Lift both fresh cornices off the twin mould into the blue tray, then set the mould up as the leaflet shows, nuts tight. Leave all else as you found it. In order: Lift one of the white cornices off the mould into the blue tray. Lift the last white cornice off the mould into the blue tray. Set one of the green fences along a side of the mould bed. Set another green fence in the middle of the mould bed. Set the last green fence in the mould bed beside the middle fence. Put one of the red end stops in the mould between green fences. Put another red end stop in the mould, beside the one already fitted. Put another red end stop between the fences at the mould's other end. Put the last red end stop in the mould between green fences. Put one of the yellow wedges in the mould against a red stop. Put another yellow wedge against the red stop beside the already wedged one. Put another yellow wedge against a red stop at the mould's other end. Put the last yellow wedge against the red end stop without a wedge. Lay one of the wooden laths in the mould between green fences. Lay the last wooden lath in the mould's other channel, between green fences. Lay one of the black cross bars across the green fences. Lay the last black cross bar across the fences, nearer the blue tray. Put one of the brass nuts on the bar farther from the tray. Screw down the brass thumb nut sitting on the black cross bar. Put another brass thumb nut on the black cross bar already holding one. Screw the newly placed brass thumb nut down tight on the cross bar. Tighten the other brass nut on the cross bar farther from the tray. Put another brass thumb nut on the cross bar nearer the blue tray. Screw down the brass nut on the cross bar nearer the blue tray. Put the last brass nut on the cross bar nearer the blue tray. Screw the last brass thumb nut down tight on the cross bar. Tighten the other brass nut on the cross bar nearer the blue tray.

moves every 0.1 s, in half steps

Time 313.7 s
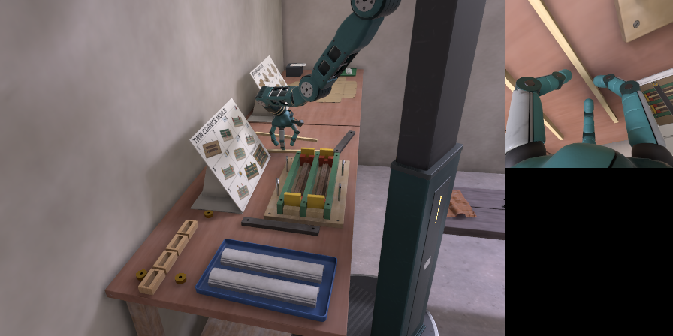C528 R521665607500600500405500467047t500461652i516509653m467519652e547588555

R500512500
R502518501499500502500
R502522501
R500520500
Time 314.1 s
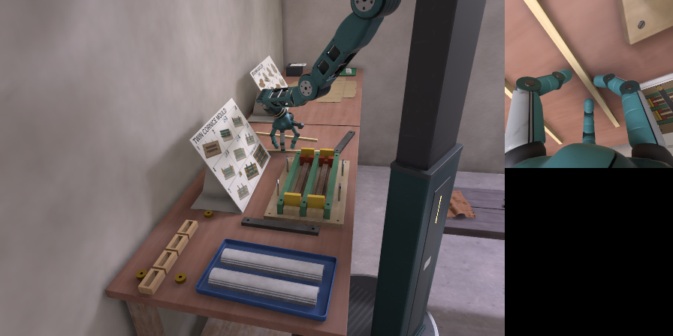C528 R522669607500600500405500467047t500461652i516509653m467519652e546587556

R500514500
R500508500
hold
hold
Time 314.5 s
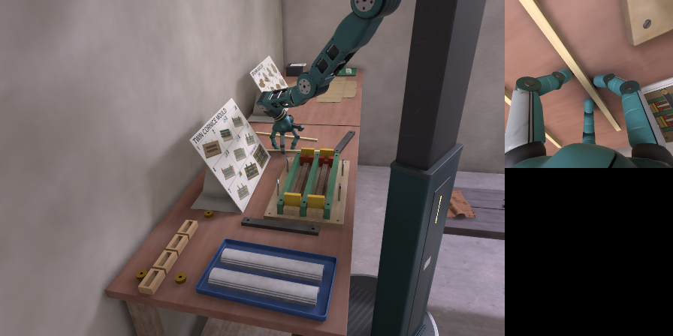C528 R522671607499600500405499467047t500461652i516509653m467519652e545586557

R500500500
hold
Rt500511500i492495500m509495500
Rt500513500m511494500
Rm510494500
hold
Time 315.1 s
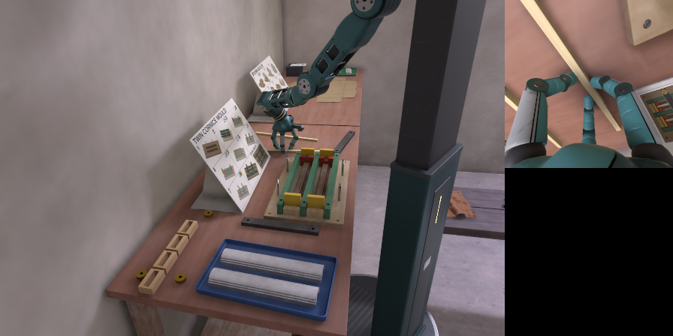C528 R522671607499600500405499467029t500472653i510506653m475514653e545586557

Rt500506500i494496498m506497500
Rt500507499i491495497m507496499
Rt500508499i489493495m509495498
Rt500508498i486492493m509495497
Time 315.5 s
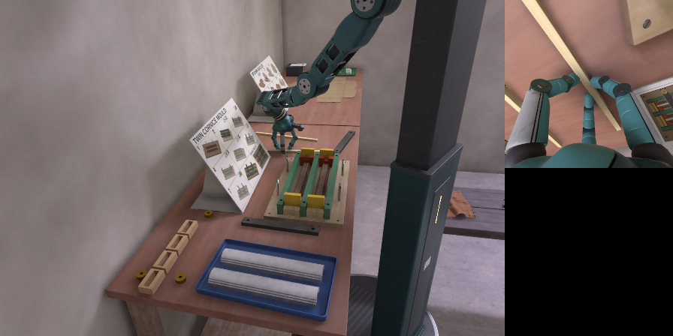C528 R522671607499600500405499467025t500475653i510506654m478513653e545586557

Rt500506497i484491490
Rt500505497i483490490m507496496
hold
hold
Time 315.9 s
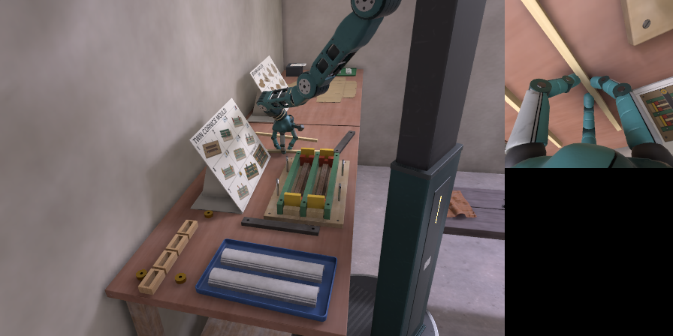C528 R522671607499600500405499467023t500476652i510506654m479512652e545586557

hold
R500498500
R502490501
R512478504500496500500
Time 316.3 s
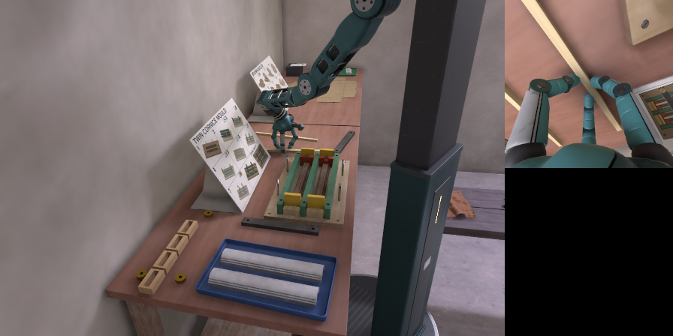C528 R522670607499600500405499467023t500476652i510506654m479512652e546586556

R526468506500492500500
R554468512500482500500
R579470516500474500500
R591474511499466502500
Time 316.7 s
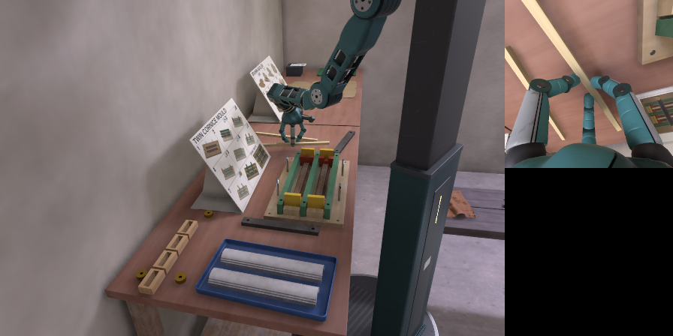C528 R534663610499600499411499454023t500476652i510506654m479512652e556593551

R589474501496462503500
R578472484496462503500
R560468466495462502500
R536464447495462502500
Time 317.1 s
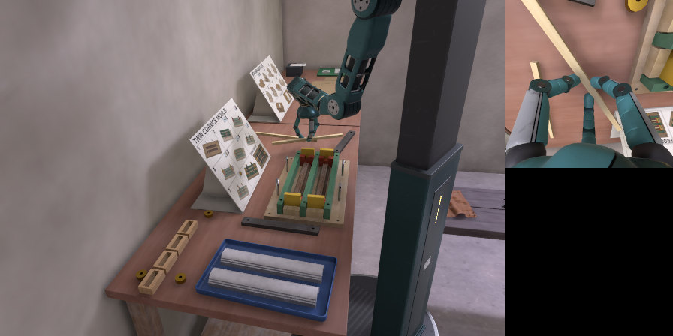C528 R549657605497600495427495432023t500476652i510506654m479512652e568600540

R515462431495460502500
R494460416494462499500
R476462407494462499500
R463470405496462498500
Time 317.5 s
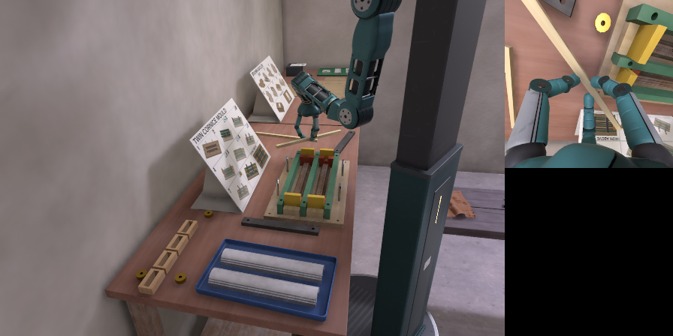C528 R547649588499600492448493415023t500476652i510506654m479512652e575604526

R454478405498462499500
R451486407499462497500
R452494410501462498500
R456498410502462501500
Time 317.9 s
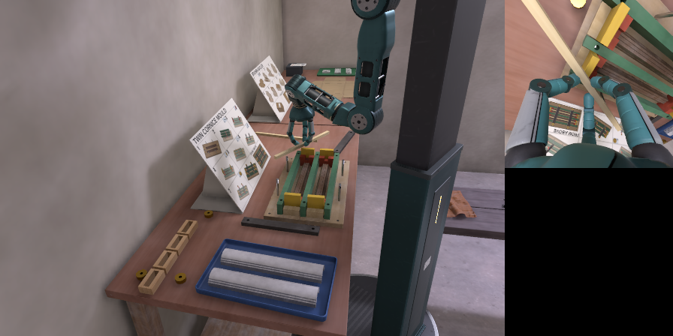C528 R537646568504600493474494404023t500476652i510506654m479512652e581605518

R462498407500462504500
R471496402502462505500
R480498398501462507500
R488500395504462506500
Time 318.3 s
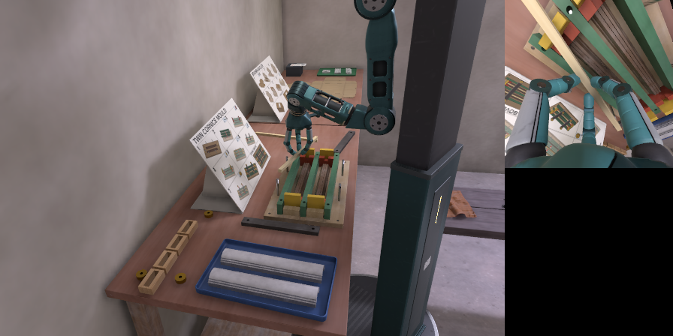C528 R532645548502600496501496400023t500476652i510506654m479512652e591604513

R491504399504464506500
R494508414504468505500
R499512432503474504500
R499512459501484503500
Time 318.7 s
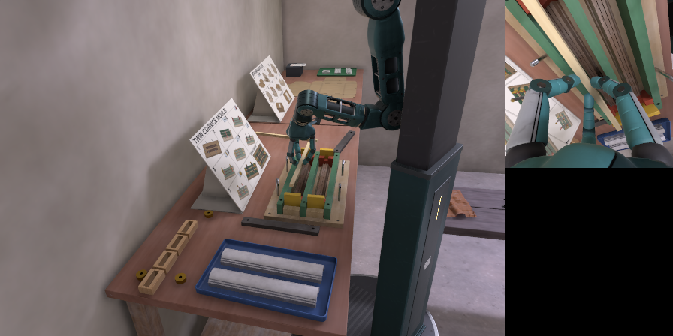C528 R532647532500600500523500403023t500476652i510506654m479512652e600603517

R499510479499492502500
hold
R499502497
R498500499498500499500
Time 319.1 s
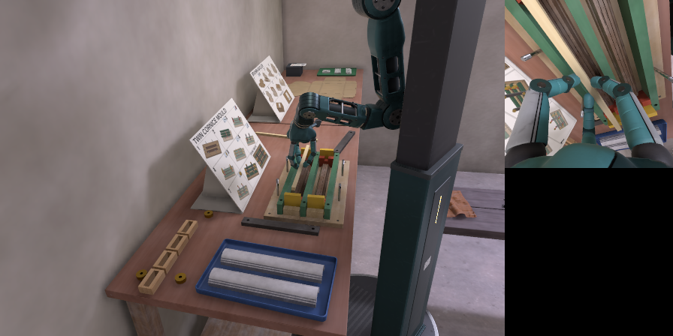C528 R532648530500600500525500403023t500476652i510506654m479512652e601602518

hold
hold
hold
hold
R499500502499500497500
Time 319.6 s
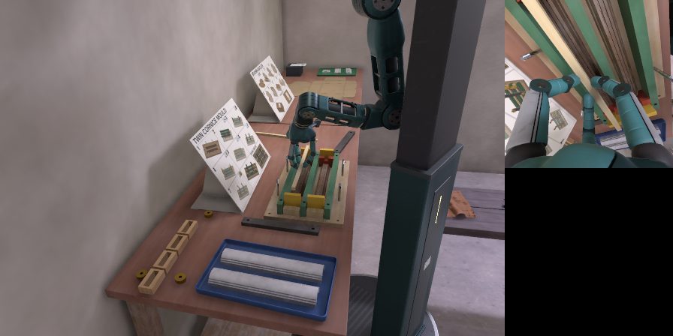C528 R532648530500600499525499403023t500476652i510506654m479512652e601602518

R497502501497500492500
R496502503497500487500
R496504503496500487500
R495506502497500489500
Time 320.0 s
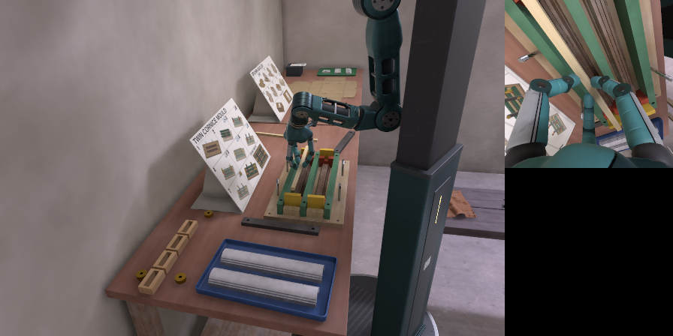C528 R531649531508600497524495403023t500476652i510506654m479512652e596603517

R497514501497500492500
R500518500
R502522501
R503526499
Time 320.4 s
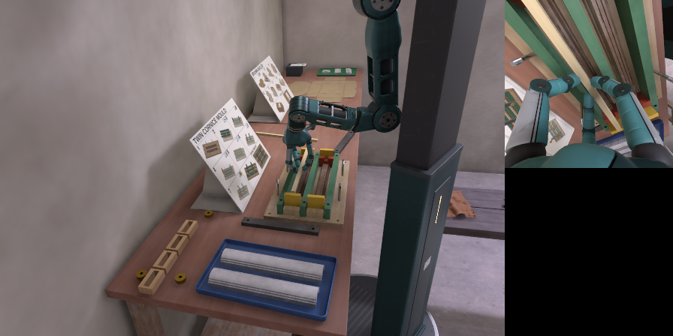C528 R531653531511599496524493403023t500476652i510506654m479512652e594604517

R500524500
R500520500
R500516500
R500516500
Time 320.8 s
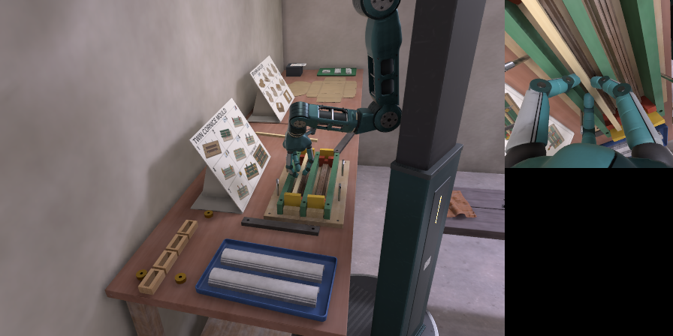C528 R531656531511599496524494403023t500476652i510506654m479512652e595604517

R500514500
R500512500
R500508500
R500504500
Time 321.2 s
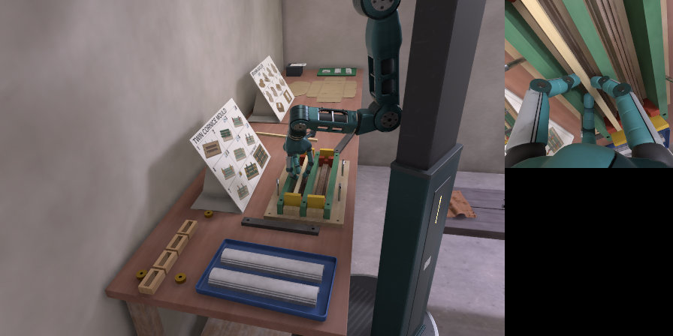C528 R531659531511599496524494403023t500476652i510506654m479512652e595603517

hold
hold
R500500500t500489500i505503499m491505500
Rt500484499i508505499m490506499
hold
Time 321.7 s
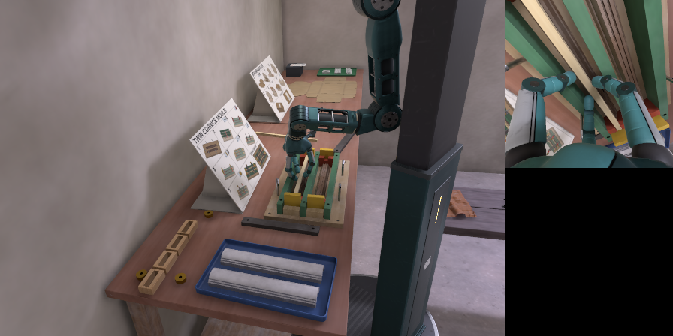C528 R531659531511599496524494403039t500465652i514508653m472516652e595603517

Rt500490500i505503499m491505500
Rt500501501i499499500m497502501
Rt500507501i495497499m501500501
Rt500513501i492495500m504498501
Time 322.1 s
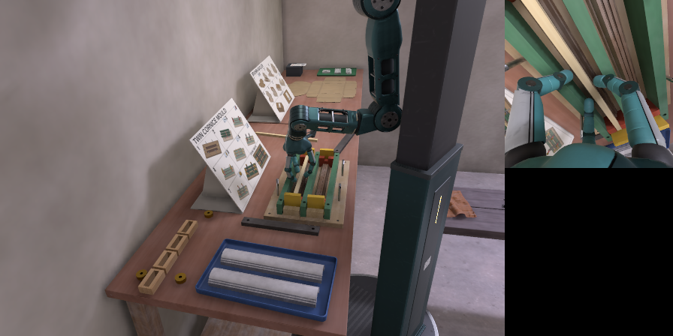C528 R531659531511599496524494403041t500465652i513508652m468518652e595603517

Rt500506501i496498500m505497501
Rt500499500i499500500m502499500
Rt500494500i502501500
Rt500494499i503502499
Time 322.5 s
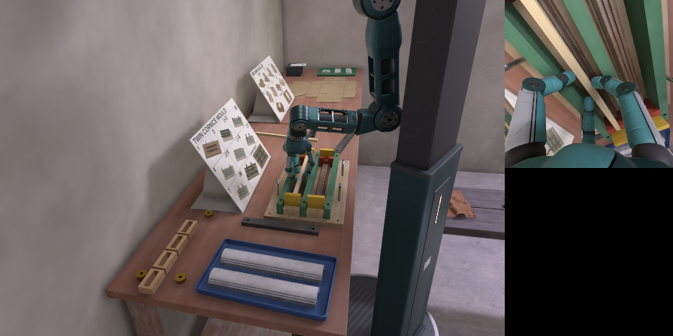C528 R531659531511599496524494403036t500467653i511507652m472516652e595603517

Rt500498500i502501500m499501500
Ri501500500
R500498500m499501500
R500492500i499499500
R500480500
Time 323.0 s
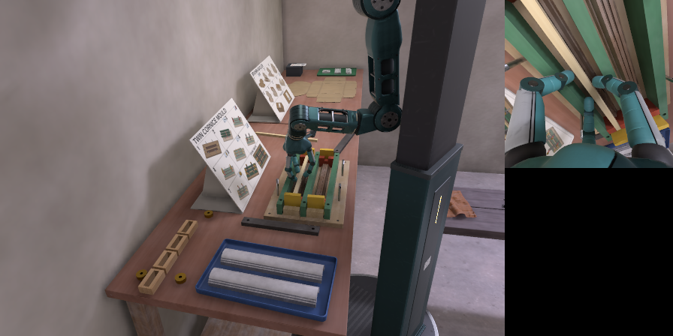C528 R531659531511599496524494403040t500465653i513508652m470517652e595603517

R500470500
R500464500502500501500
R500460500503500504500
R500462500503500511500
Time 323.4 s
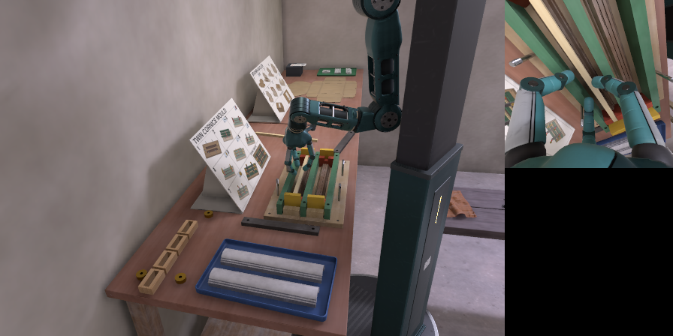C528 R531651531509600497524495403039t500465653i512507652m470517652e595603517

R502466501503500515500
R503478499504500513500
R503488499503500508500
R500496500
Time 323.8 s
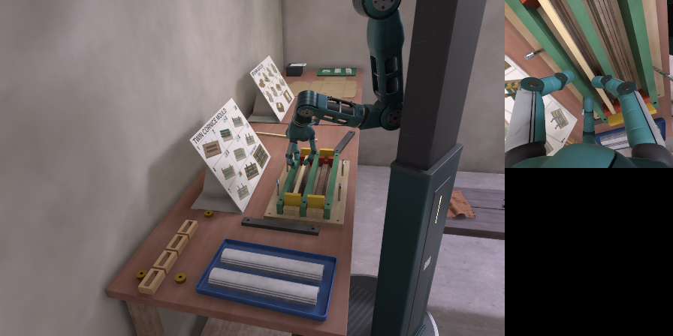C528 R531646531500600500525500403039t500465653i512507652m470517652e600603518

hold
R500500500500500500500
R500500500
B501500501
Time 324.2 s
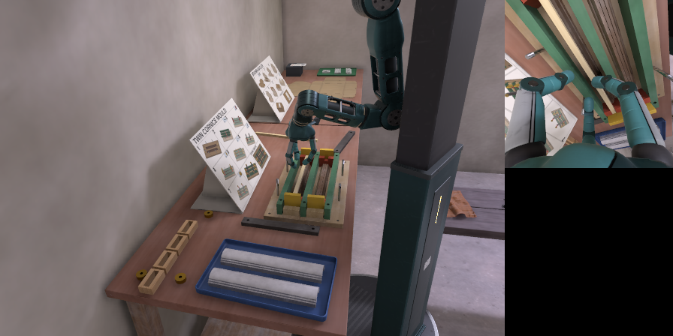C528 R531646531500600500525500403039t500465653i512507652m470517652e600603518

B509500511
B523501529
B538502547
B545502555
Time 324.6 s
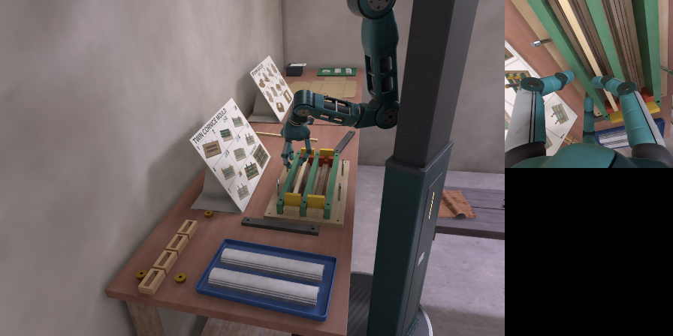C528 R527646531499600500530500405039t500465653i512507652m470517652e593603524

R490504505 B543502551
B533501540
B518500521
hold
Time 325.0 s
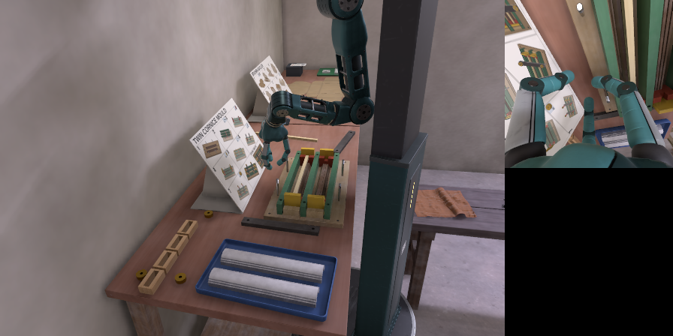C528 R508647533501600499543499409039t500465653i512507652m470517652e580603533

hold
R508496499
R499500504
hold
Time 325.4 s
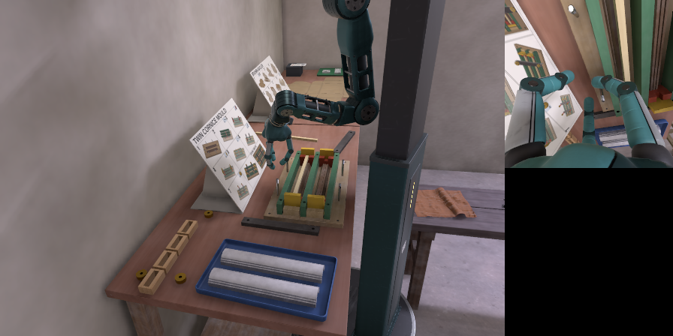C528 R511646532500600500542500409039t500465653i512507652m470517652e580603533

hold
hold
hold
hold
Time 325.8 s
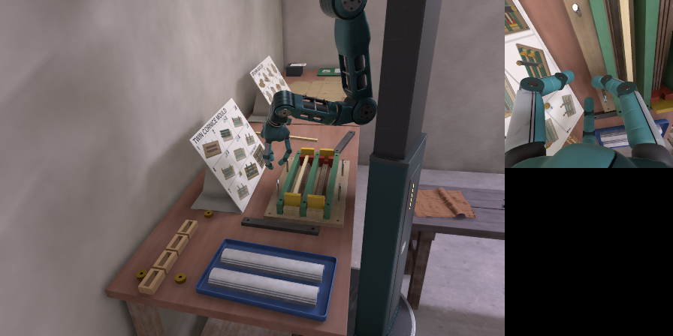C528 R510646533500600500542500409039t500465653i512507652m470517652e580603533

hold
R499502512500502500500
R500502523500504500500
R508502549500510500500
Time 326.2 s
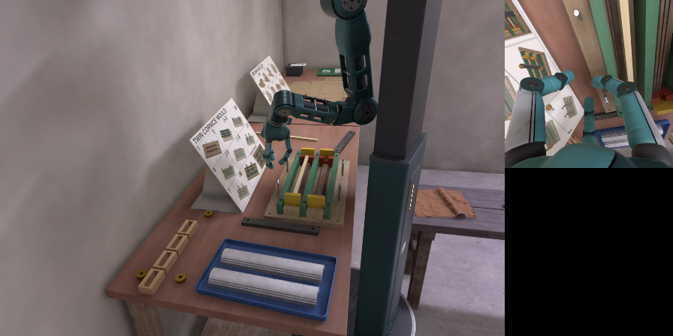C528 R510646535500600500541500409039t500465653i512507652m470517652e581602532

R512502575500518500500
R515502598500522500500
R515504608500524500500
R514506612503524500500
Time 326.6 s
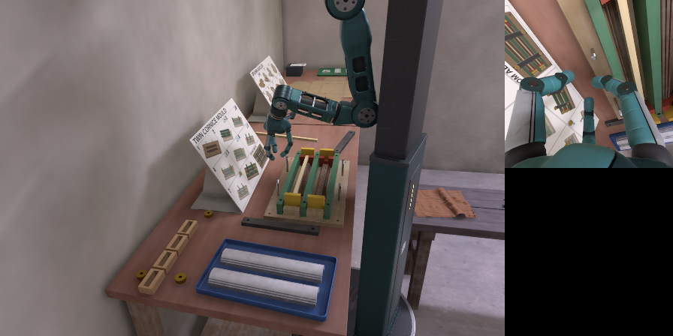C528 R513647553500600498528499404039t500465653i512507652m470517652e581602525

R514510612503526500500
R514514612503526500500
R516518613503524500500
R516522611503524500500
